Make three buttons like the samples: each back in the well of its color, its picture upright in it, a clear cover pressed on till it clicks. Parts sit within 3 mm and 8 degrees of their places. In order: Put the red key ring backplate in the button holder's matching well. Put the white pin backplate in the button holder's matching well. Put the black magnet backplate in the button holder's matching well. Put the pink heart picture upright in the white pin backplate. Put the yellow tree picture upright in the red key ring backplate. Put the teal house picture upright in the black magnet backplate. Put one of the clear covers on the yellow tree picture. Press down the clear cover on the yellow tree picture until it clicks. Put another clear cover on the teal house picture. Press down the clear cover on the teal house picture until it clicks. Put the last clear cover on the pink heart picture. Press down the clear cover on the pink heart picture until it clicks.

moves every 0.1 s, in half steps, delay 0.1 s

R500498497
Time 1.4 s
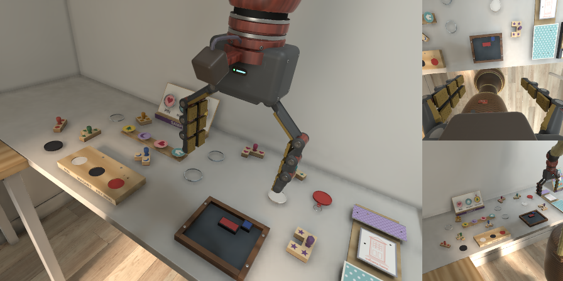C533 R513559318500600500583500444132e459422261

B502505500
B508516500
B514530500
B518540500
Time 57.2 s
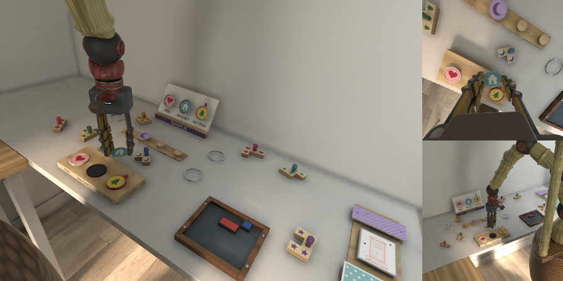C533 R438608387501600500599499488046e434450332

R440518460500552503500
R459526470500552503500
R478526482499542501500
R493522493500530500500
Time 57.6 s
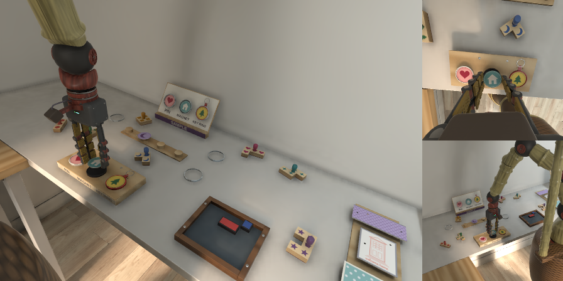C533 R429614381500600500589500454046e429452332

R500514497501516501500
R500506497
hold
hold
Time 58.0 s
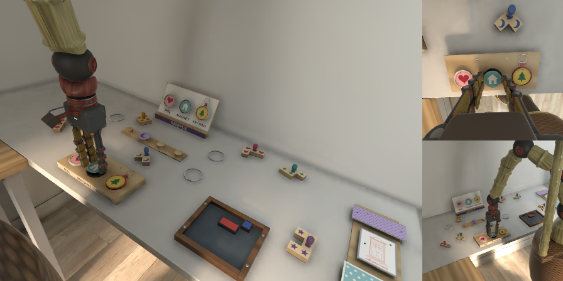C533 R428616381500600500585500448046e429453334

hold
hold
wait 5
R502502496
R502506496500500500510
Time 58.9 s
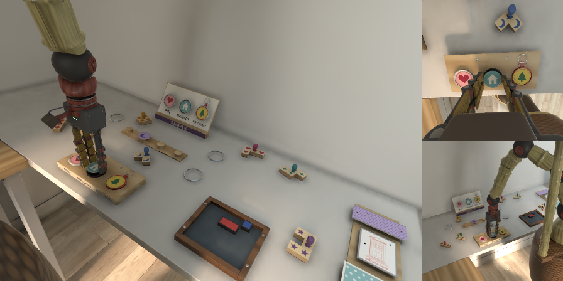C533 R428616381500600500585500448046e429453334

R502504496500500500509
hold
hold
hold
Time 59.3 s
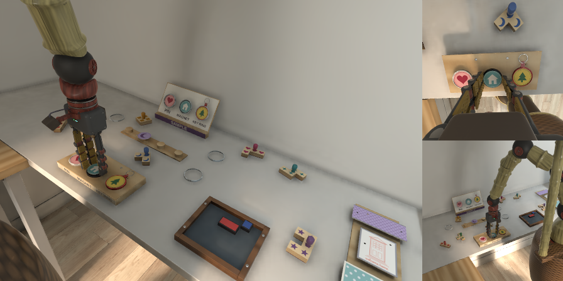C533 R429618381500600500585500448052e429454334

hold
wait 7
R500492497500500500490
R500488497500500500467
hold
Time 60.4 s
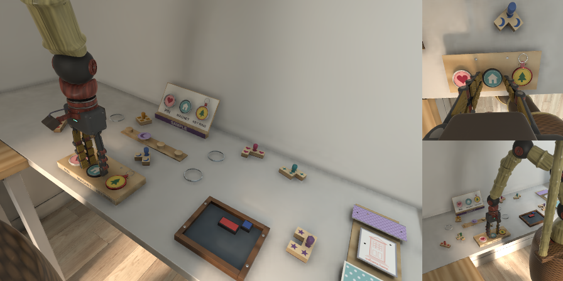C533 R429617381500600500585500448055e429453334

R500494497
hold
R501496499
hold
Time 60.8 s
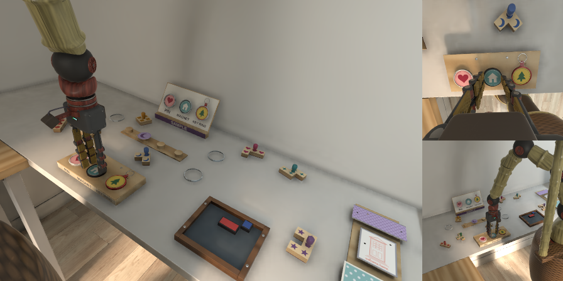C533 R428616381500600500585500448035e429453334

hold
hold
hold
R500500497
R500504497
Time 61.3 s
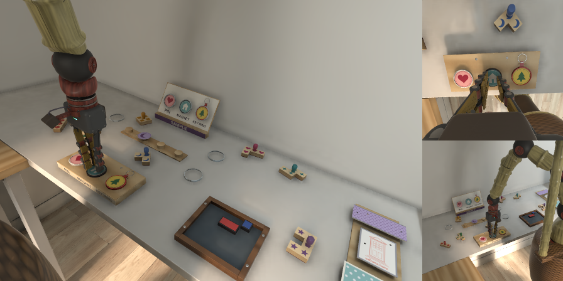C533 R429616381500600500585500448022e429453334

hold
R500500497
hold
R500498497
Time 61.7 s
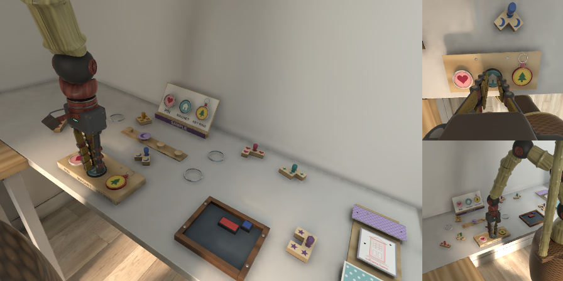C533 R429617381500600500585500448022e429454334

R500498500
hold
R500498500
R499496499
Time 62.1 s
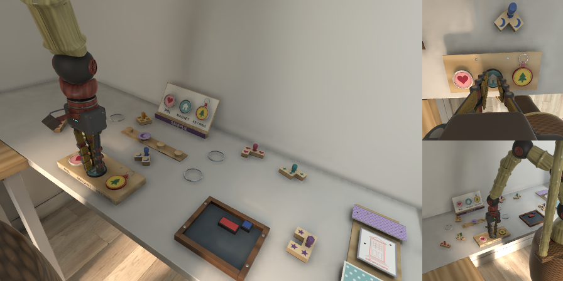C533 R428618381500600500585500448022e429454335

R499496499
hold
R501492499
R501490499500500500540
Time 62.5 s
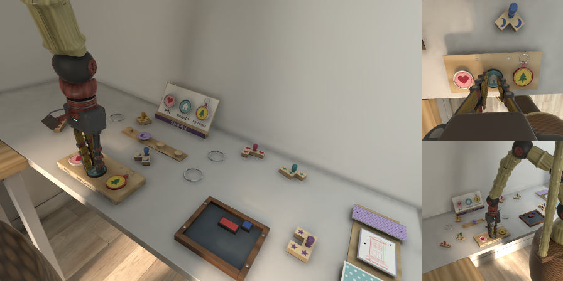C533 R428617381500600500585500448022e429454334

R500492497
hold
R500496497
hold
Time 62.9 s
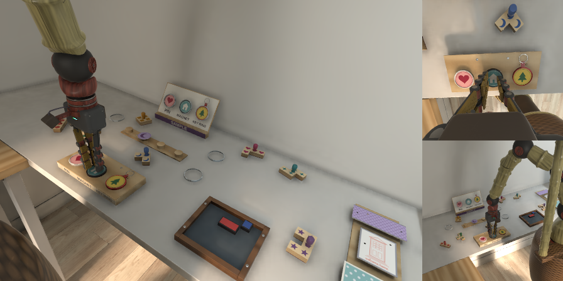C533 R428617381500600500585500448025e429454334

hold
hold
hold
hold
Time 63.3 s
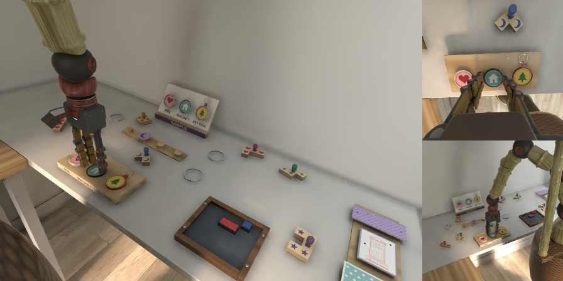C533 R428617381500600500585500448058e429454334

hold
hold
hold
R500484497
R504470499500500500508
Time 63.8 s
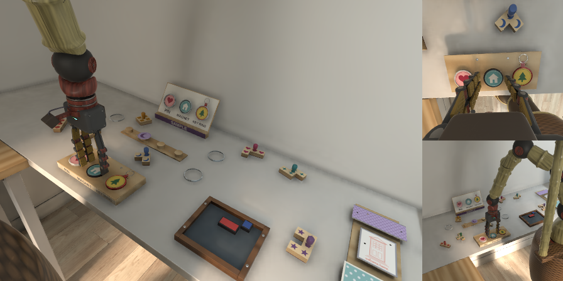C533 R428615381500600500585500448062e429453333

R520460506
R541462514
R567472528
R588484535
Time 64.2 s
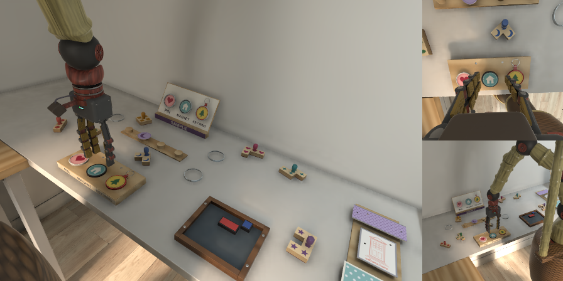C533 R436609385500600500585500448069e433449331

R596494539
R596496539
R594496538
R594496538
